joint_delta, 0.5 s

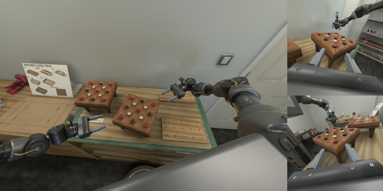R joints 67 47 -118 57 39 82 -98, 527 -303 201, -17 97 -18, 98 17 1, 64. L joints 69 53 -123 106 21 25 -123, 453 137 201, 17 -97 -17, -99 -17 -1, 64. Torso joints 898. Base. Head -16 49. Camera 126 -21 742, 63 -18 -75, -27 -96 0

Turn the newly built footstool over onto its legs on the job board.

done
